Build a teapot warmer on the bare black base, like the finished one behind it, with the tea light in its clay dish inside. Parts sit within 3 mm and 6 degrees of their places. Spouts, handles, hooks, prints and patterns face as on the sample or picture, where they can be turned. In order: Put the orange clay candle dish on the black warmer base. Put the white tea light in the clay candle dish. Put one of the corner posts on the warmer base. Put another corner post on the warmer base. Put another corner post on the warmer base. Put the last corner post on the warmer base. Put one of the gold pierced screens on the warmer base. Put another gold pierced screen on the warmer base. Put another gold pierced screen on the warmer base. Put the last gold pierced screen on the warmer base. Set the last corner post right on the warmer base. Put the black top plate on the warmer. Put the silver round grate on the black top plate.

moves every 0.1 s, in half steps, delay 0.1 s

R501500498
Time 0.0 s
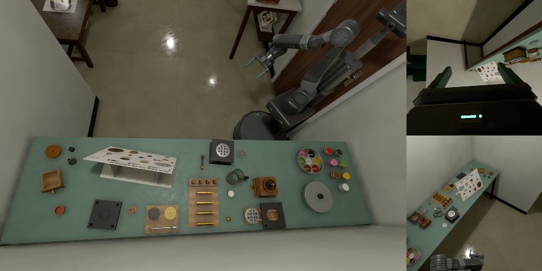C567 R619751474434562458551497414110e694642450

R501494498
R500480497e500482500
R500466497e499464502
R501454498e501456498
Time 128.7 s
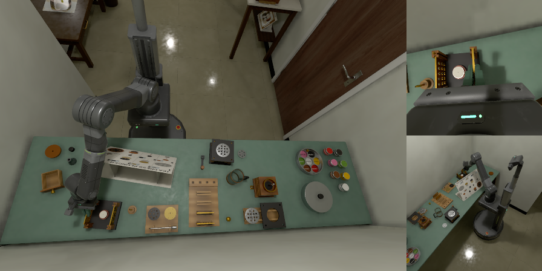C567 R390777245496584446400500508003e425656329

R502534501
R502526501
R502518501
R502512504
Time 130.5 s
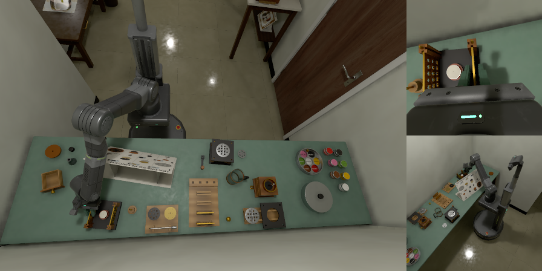C567 R390786245496584446400500508018e423662325

R502476501
R503470502500500500504
R513466503500498500500
R524466501500496500500
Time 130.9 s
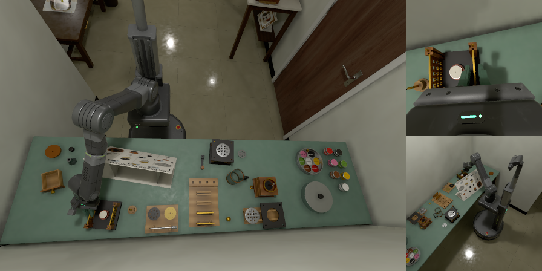C567 R390781245496584446400500508018e424660327

R547476501500492500500
R570486501500486500500
R590490501502480501500
R603492501503476500500
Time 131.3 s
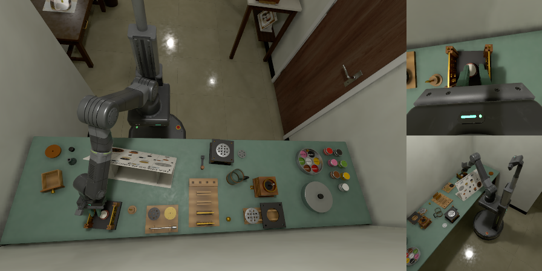C567 R402777245500584446400500500022e429655329

R611494500503472500500
R611496500503468500500
R610498501503464500500
R607500502503462500500
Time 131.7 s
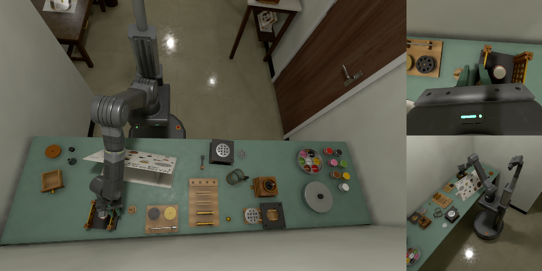C567 R426776245512585449403500477022e439653329

R603500501502462501500
R599502503502464501500
R596502503503464500500
R594502502503462500500
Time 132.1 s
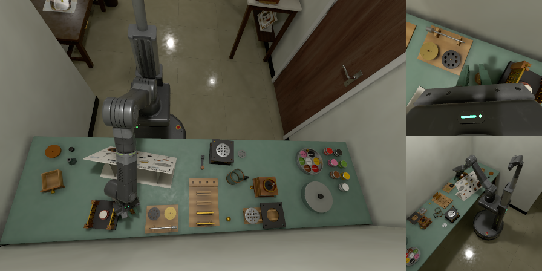C567 R452777245526587457415500447022e450653328

R592504502502464501500
R590504504502464501500
R592502505502462501500
R590502504502464501500
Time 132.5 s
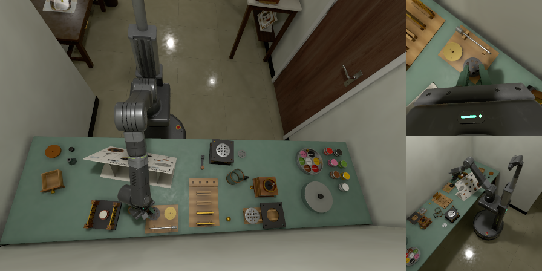C567 R470778245535587466431500428022e456655327

R590502504502464501500
R593502503502464501500
R595502505502464501500
R598502504502464501500
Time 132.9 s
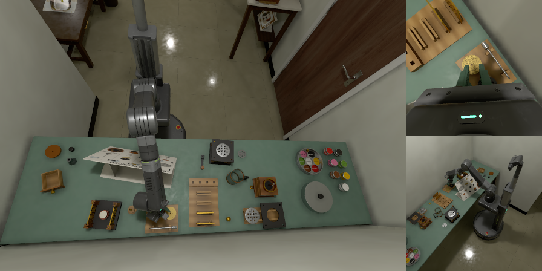C567 R491779246541588478454500411022e465659325

R600500504500464500500
R603500503499464502500
R606496503500466503500
R605496505502470501500
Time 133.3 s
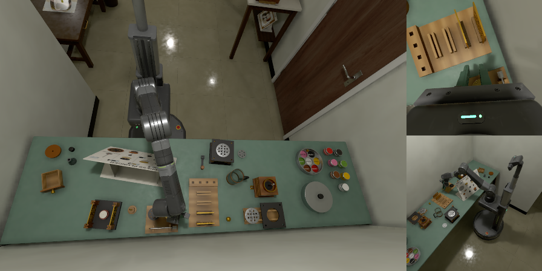C567 R514779247544589491480500402022e476665323

R598498504500474500500
R589498503500478500500
R570502501500486500500
R550504501498490499500
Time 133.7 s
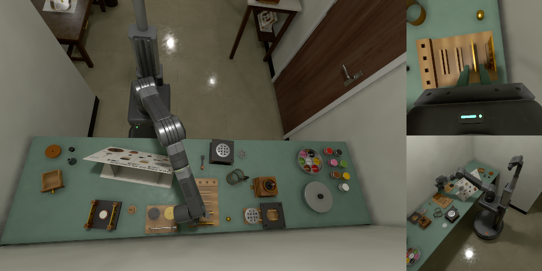C567 R535779247544590500499500400022e488673322

R527504501
R512502501500498500500
hold
R499498502
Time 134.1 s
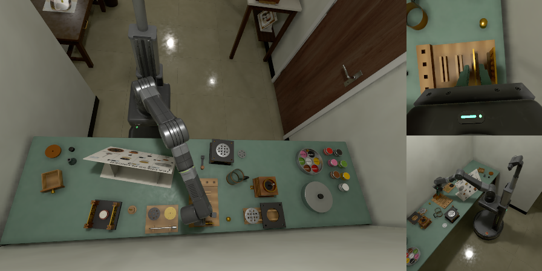C567 R541780247544590502503500400022e492677322

hold
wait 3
R494498501
hold
hold
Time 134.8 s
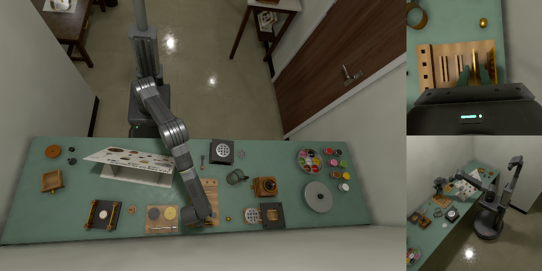C567 R540781247544590501502500400022e492677322

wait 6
R500508503
R503522502
R504532501
R504534501
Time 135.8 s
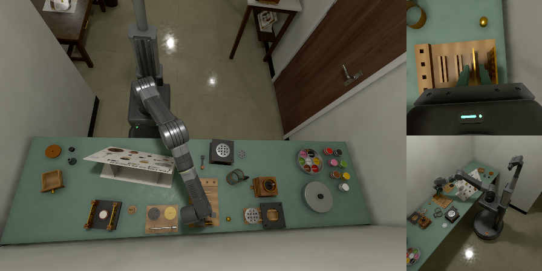C567 R541783247544590501502500400022e493678321

R505526504
R503514502
R500506503
hold
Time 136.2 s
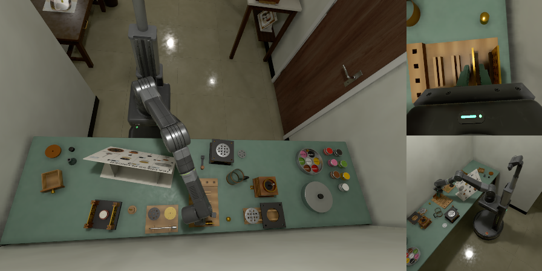C567 R542789247544590501502500400022e494682320

hold
hold
R497498500500500500478
hold
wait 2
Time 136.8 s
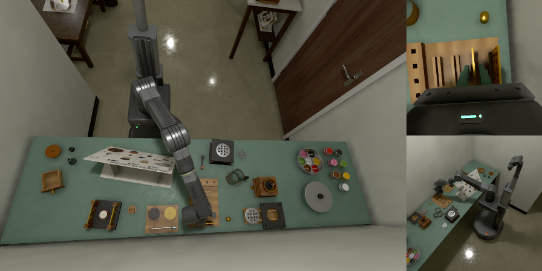C567 R542790247544590501502500400014e494682319

hold
hold
R499496504
R498496509
R497498513
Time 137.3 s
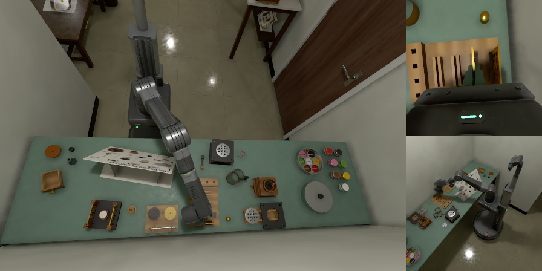C567 R542789247544590501502500400003e494682320

R497498520
R498498526500500500500
R498496529
R498496529
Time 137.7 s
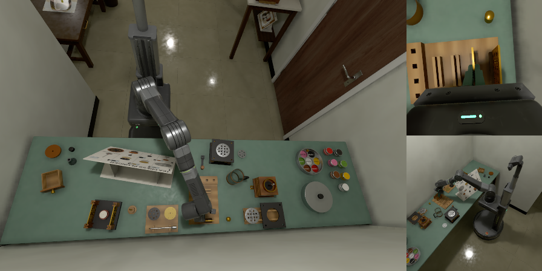C567 R542790251544590501502500400003e494679321

R499498524
R498498519
R497498513
hold
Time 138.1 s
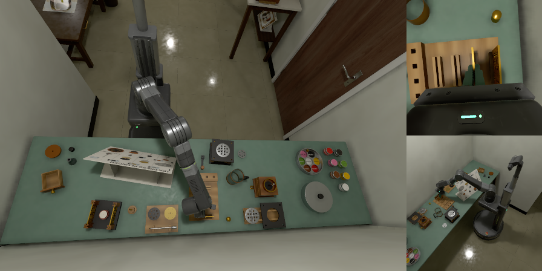C567 R542790256544590501502500400003e495676324

hold
hold
hold
R499492502
R499488502
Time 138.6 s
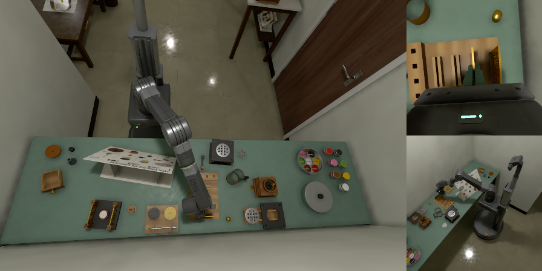C567 R542789256544590501502500400003e495675324

R499478502
R496468502
R492452501500506500500
R487440500500514500500
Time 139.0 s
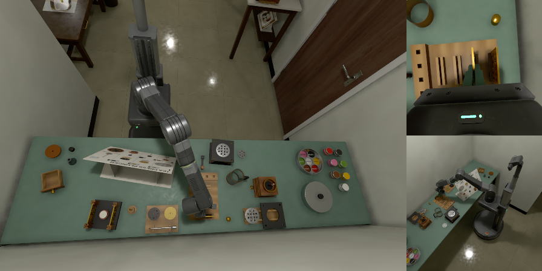C567 R542784256544590501502500400003e494673325

R476430499500522500500
R463426499500528500500
R453428499500534500500
R450436499500536500500
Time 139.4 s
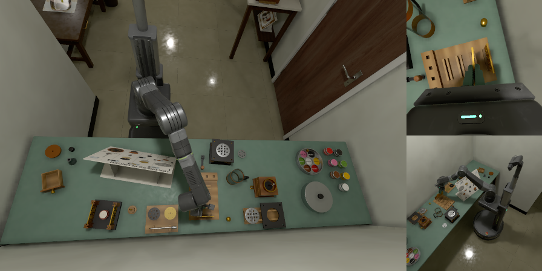C567 R536769255543590492483500401003e489662331

R450444499500536500500
R450450499500536500500
R448454498500536500500
R448458498500536500500
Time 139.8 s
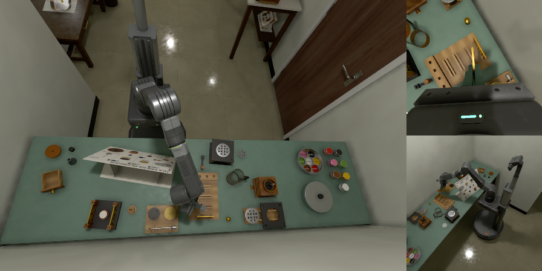C567 R525757255539590481456500410003e483651339

R450462499500536500500
R449464501500538500500
R449468501500538500500
R449470501500536500500
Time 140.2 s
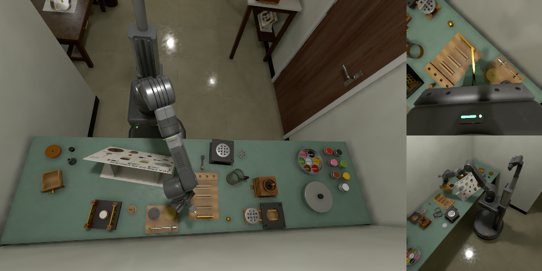C567 R513750254532590470432500427003e478644345

R447474500500536500500
R447476500500536500500
R449480501500536500500
R448482503499538502500
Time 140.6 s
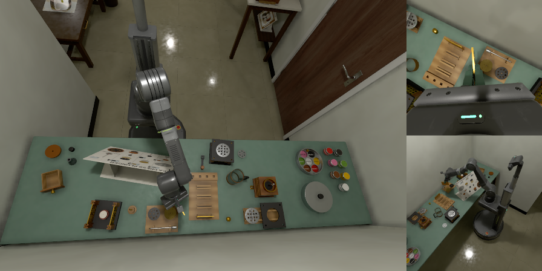C567 R502744254523590463414501448003e474639350

R445486503499538502500
R446488501500536500500
R446490501500536500500
R448494503500538500500
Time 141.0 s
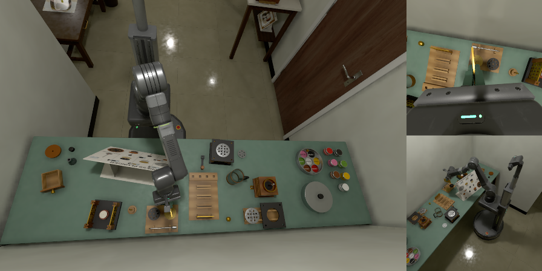C567 R490742254511590458403500475003e471636354

R448494503500538500500
R445496503500536500500
R445498503500536500500
R446500504500538500500
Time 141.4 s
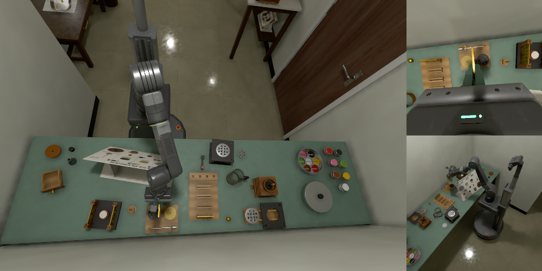C567 R478741254499590457400500503003e468635354

R446502504500538500500
R446502504499536502500
R448504505499536502500
R448506505500536500500
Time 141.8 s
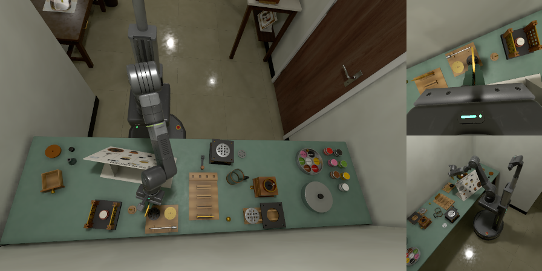C567 R465742255485590459406500535003e466636353

R446508504500536500500
R446510504500538500500
R447512507500538500500
R447512507500536500500
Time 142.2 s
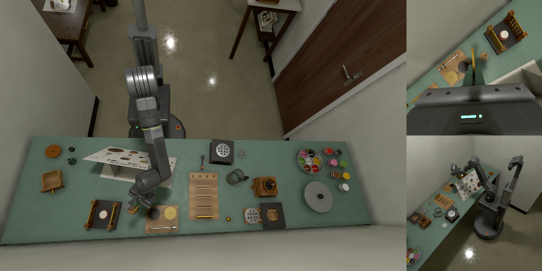C567 R455744255475590464418500557003e464637350

R445512506500536500500
R445514506500536500500
R444516507499536502500
R444516507499536502500
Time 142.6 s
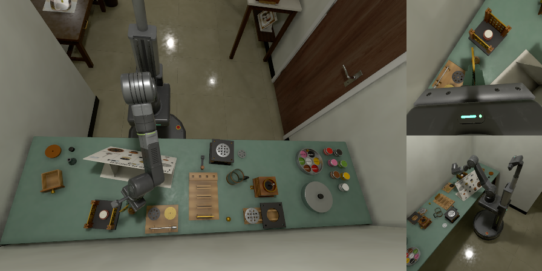C567 R442748256466590473437500578003e462640346

R444518507500536500500
R441520508500538500500
R440522507500538500500
R440524507500536500500
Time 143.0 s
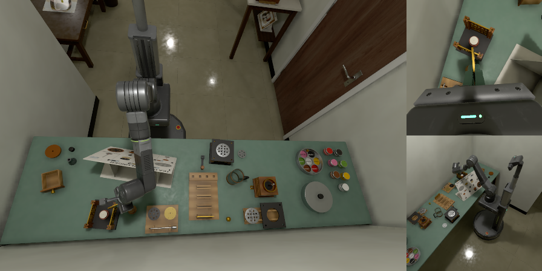C567 R429753257460590484462500593003e458643340

R436528509500536500500
R433530509499536502500
R431534508499534502500
R434536507500532500500
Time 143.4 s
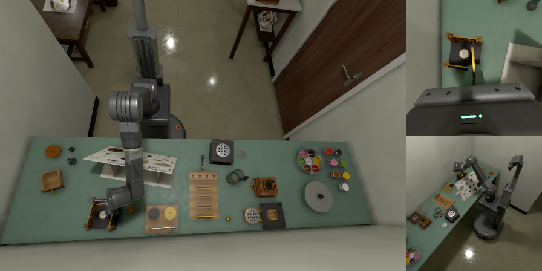C567 R415760258456590495489500599003e452649333

R444534507500524500500
R458530506500516500500
R476520505500510500500
R492508501
